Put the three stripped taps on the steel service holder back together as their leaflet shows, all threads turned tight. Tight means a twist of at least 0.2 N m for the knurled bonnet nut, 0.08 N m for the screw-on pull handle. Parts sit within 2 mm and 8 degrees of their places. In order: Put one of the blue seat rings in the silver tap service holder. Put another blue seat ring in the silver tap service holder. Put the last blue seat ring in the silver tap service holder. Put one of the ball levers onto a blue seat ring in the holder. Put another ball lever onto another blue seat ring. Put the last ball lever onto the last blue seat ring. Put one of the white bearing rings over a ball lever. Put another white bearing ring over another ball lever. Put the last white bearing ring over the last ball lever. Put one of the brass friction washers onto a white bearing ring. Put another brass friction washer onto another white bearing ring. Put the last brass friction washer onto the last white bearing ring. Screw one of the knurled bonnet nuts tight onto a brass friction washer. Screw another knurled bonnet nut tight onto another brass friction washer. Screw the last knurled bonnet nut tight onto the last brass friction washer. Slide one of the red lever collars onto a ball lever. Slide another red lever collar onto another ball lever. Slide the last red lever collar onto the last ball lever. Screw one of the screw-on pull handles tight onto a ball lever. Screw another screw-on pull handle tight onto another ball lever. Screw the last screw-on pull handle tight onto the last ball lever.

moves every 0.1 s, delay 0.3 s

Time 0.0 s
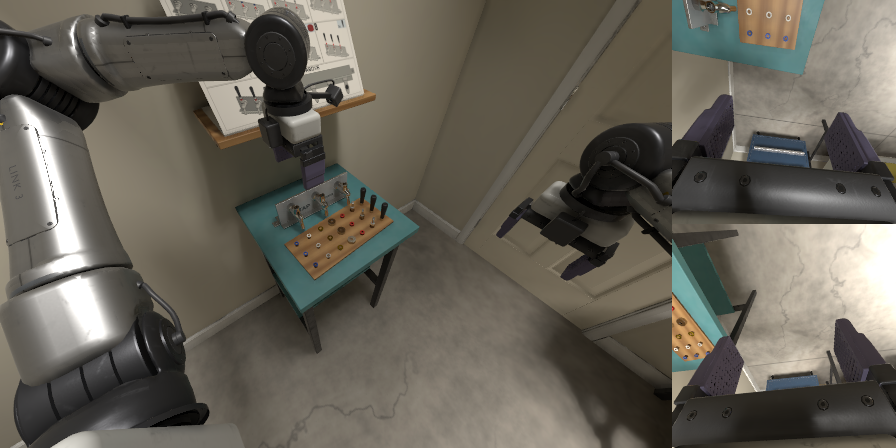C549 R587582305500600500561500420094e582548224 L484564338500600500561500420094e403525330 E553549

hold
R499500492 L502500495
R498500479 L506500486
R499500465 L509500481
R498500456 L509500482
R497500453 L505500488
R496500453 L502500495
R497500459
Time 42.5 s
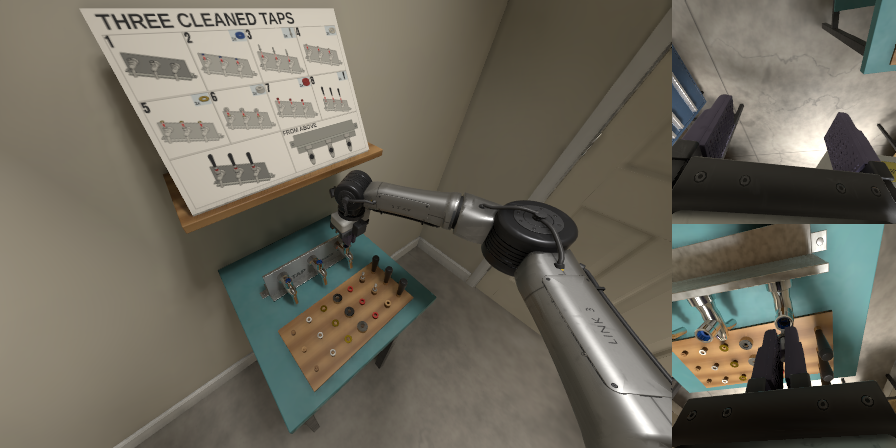C544 R508622360496600505580500560007e577569312 L400565247500600500595500532094e376522169 E481544

R500504501497500498500
R499507501495500496500
R498510501496500496500
R499510500
R501511500
R501509500
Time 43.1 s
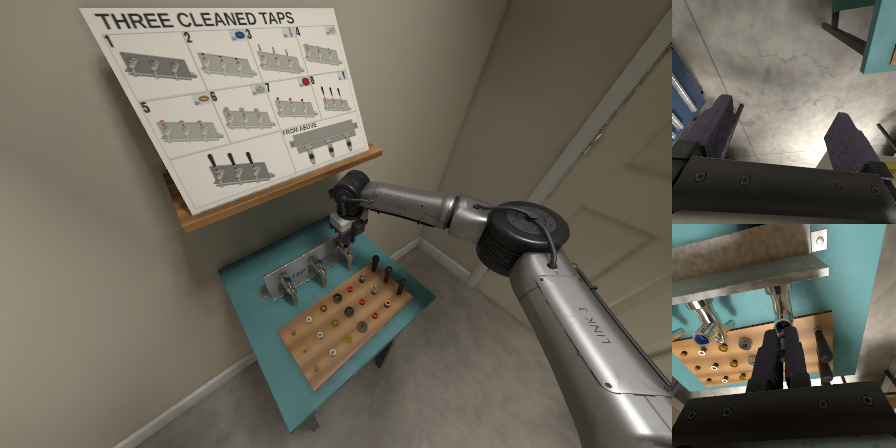C544 R507624361499600501580500560007e573570313 L400565247500600500595500532094e376522169 E481544

R500507500
R500505500
hold
hold
hold
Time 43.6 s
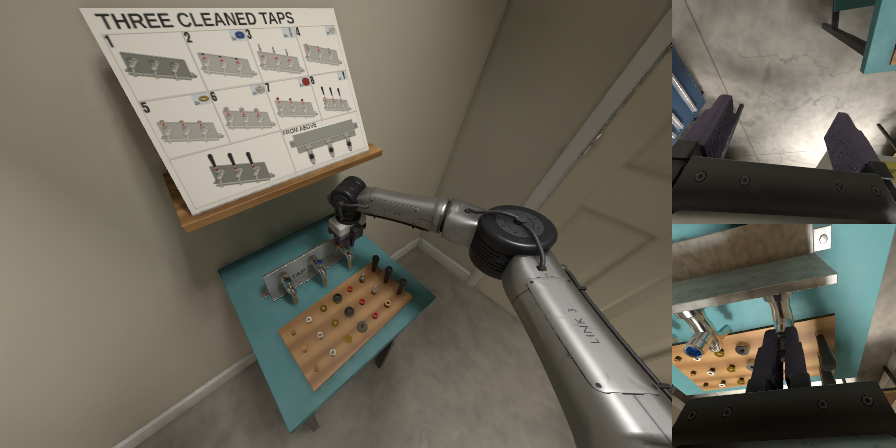C544 R507629361500600500580500560007e573572313 L400565247500600500595500532094e376522169 E481544

R500500500500500500515
hold
hold
hold
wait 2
R500497499
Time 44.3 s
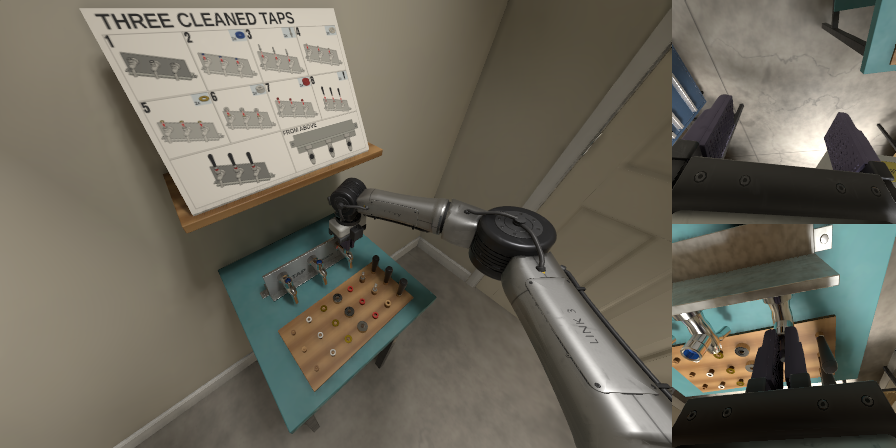C544 R507629361500600500580500560015e573572313 L400565247500600500595500532094e376522169 E481544

R502492497
R507491492
R514498483
R523505473
R530509463
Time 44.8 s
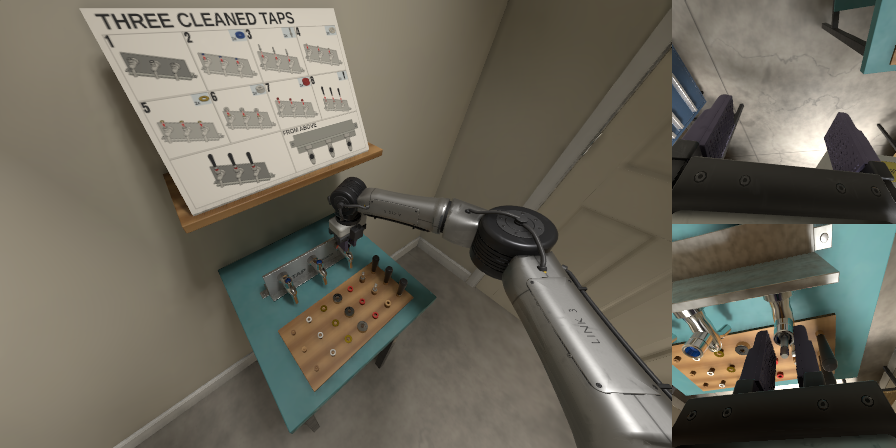C544 R508627360500600500580500560022e575571313 L400565247500600500595500532094e376522169 E481544

R532509461
R530509463e542499487
R524508469
R518505478
R511503487
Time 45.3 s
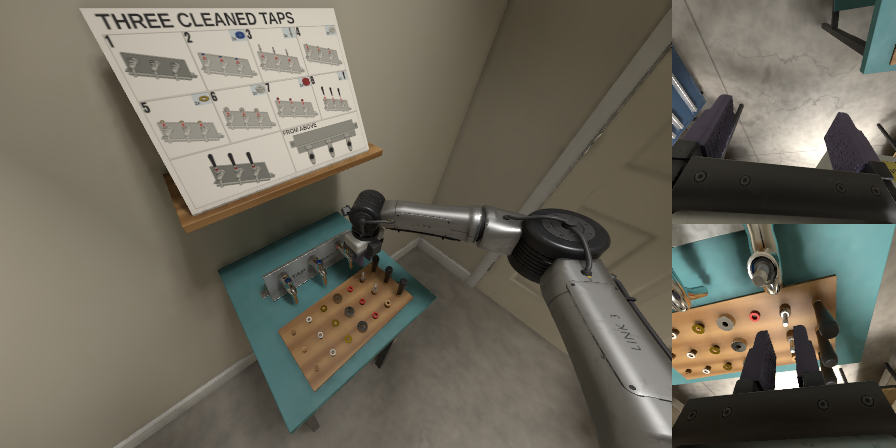C544 R521630344500600501580499560022e595571308 L400565247500600500595500532094e376522169 E481544

R506501493
R502501496
hold
hold
hold
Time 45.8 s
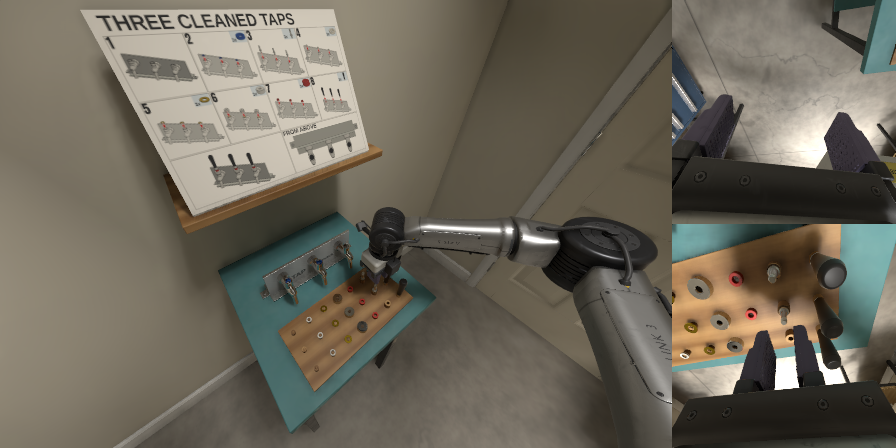C544 R528633335500600500580500560022e602572305 L400565247500600500595500532094e376522169 E481544

R500508500
R500517500
R500526499
R500528499
R500524500
R500517500
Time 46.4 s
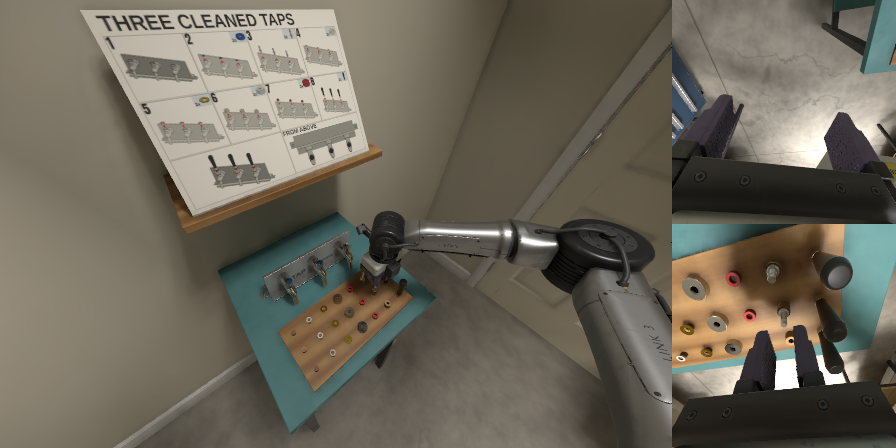C544 R528637335500600500580500560022e602575305 L400565247500600500595500532094e376522169 E481544

R500511500
R500507500
R500504500
hold
R500501500
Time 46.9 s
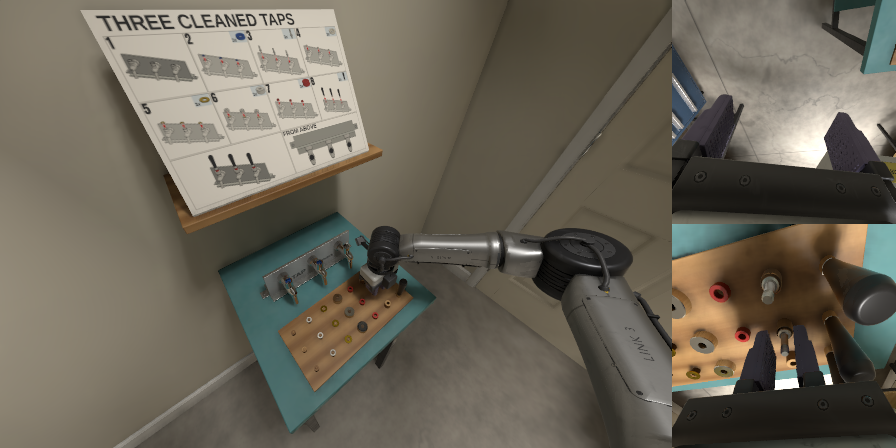C544 R528647335500600500580500560022e601579306 L400565247500600500595500532094e376522169 E481544

hold
hold
hold
R500500500500500500478
hold
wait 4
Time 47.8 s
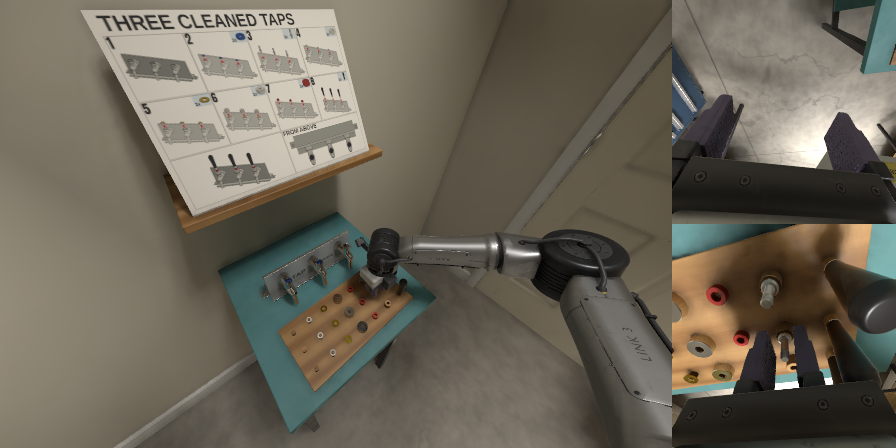C544 R528648335500600500580500560017e601579306 L400565247500600500595500532094e376522169 E481544

hold
hold
R500495500
R500486500
R498475501
R495467502e500482501
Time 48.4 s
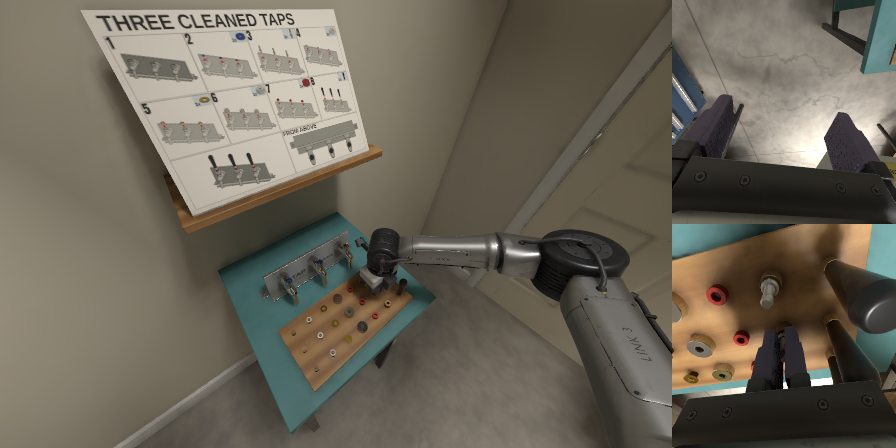C544 R528648335500600500580500560007e601579306 L400565247500600500595500532094e376522169 E481544

R485466504500500501500e490481504
R472472507
R460479510501500501500
R452482512502500501500
R449483513503500502500
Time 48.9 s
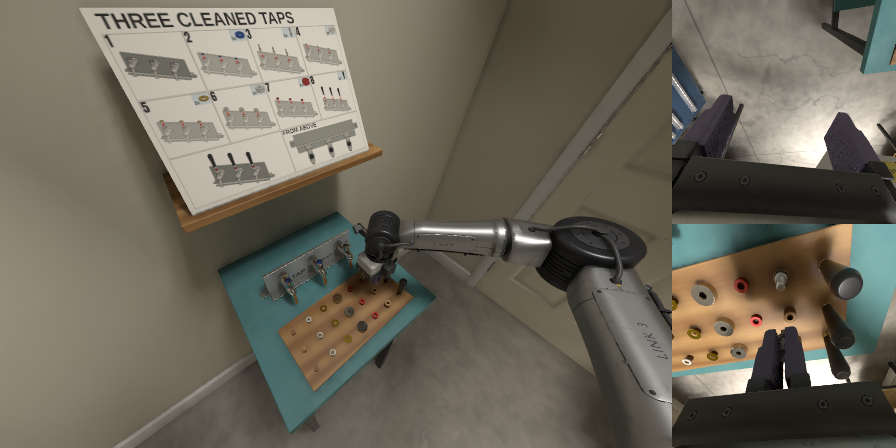C544 R522632337499600500580500560007e597571307 L400565247500600500595500532094e376522169 E481544

R449484513
R454486512502500502500
R461489510502500502500
R471493508
R481497505
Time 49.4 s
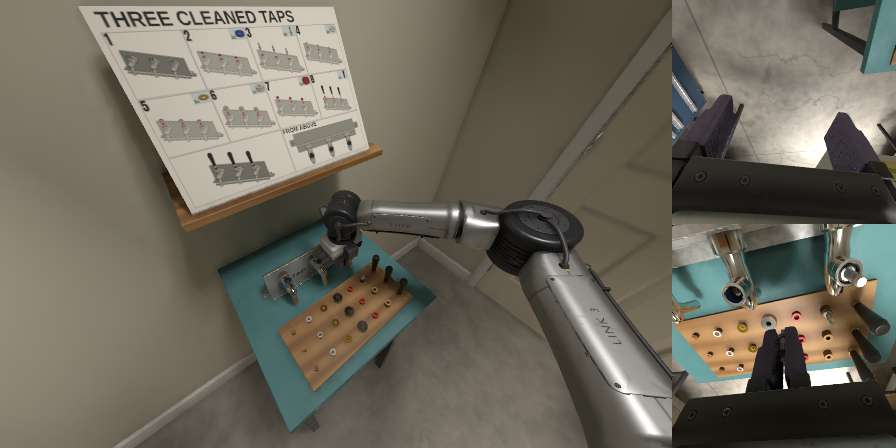C544 R496624338497600503579500561007e574568308 L400565241500600500594500533094e377522163 E481544

R489500503501500501500
R495502501
R498502501
hold
hold
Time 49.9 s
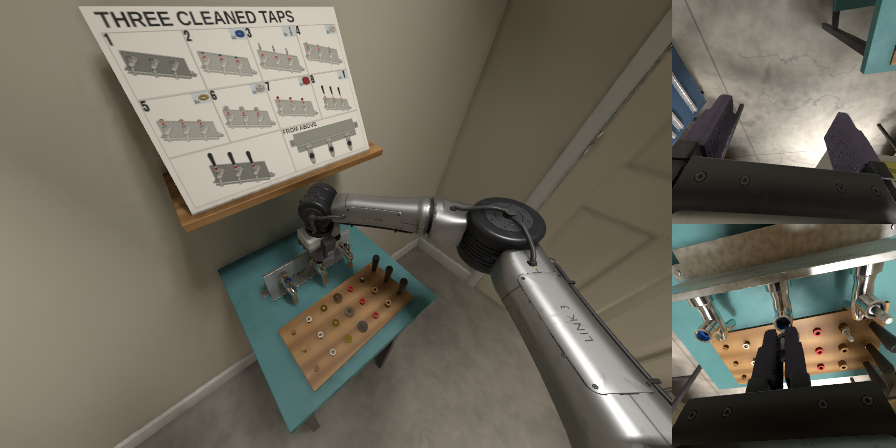C544 R487622340495600505579501561007e565568309 L400565241500600500594500533094e377522163 E481544

hold
R500503500497500497500
R500506500495500495500
R499510500495500496500
R500511500
R501511500500500500500
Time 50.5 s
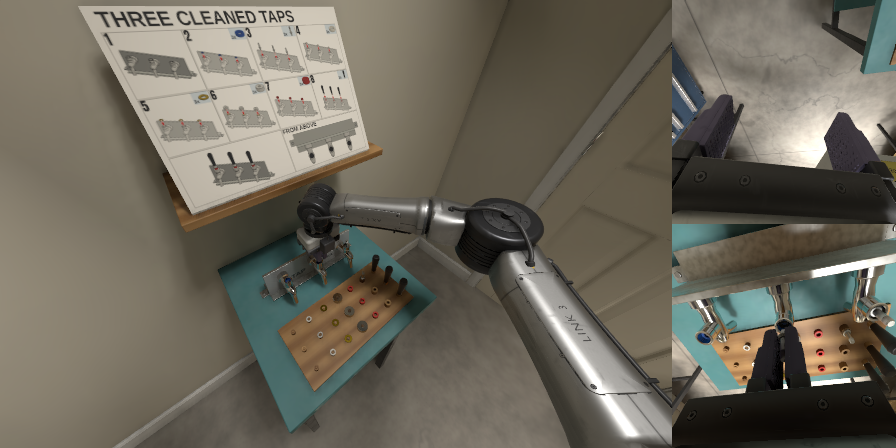C544 R487623340498600503579500561007e562569309 L400565241500600500594500533094e377522163 E481544

R500509500
R499507500
R500505500
hold
hold
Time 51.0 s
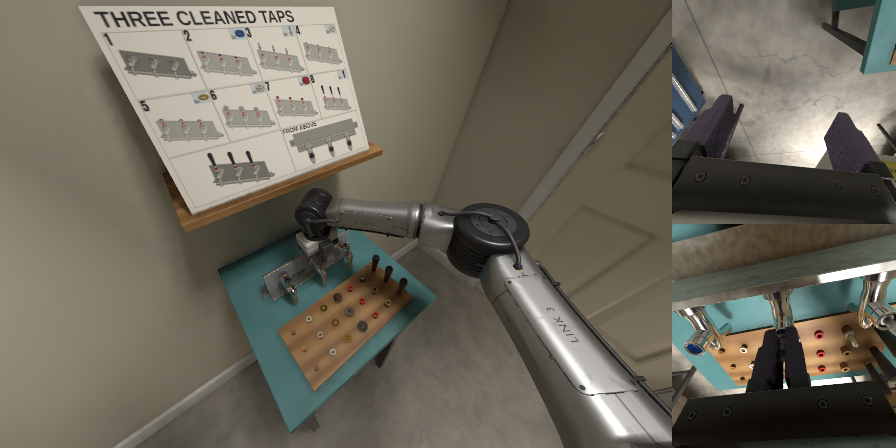C544 R486628340500600500579500561007e561572309 L400565241500600500594500533094e377522163 E481544

R500500500
hold
R500500500500500500515
hold
hold
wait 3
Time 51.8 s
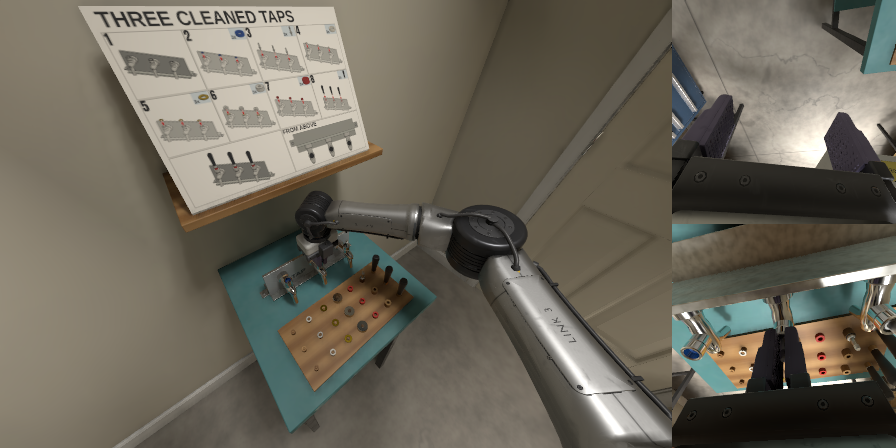C544 R487629340500600500579500561007e561572309 L400565241500600500594500533094e377522163 E481544

R500499500
R501494498
R504490494
R511492486
R518497478e526492499
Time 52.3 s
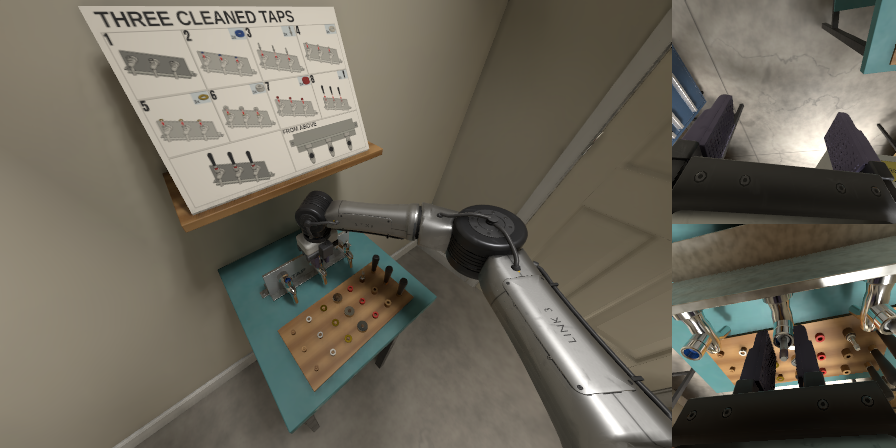C544 R487629340500600500579500561022e561572309 L400565241500600500594500533094e377522163 E481544

R526501475
R532503479
R538507495
R542509510
R542511520
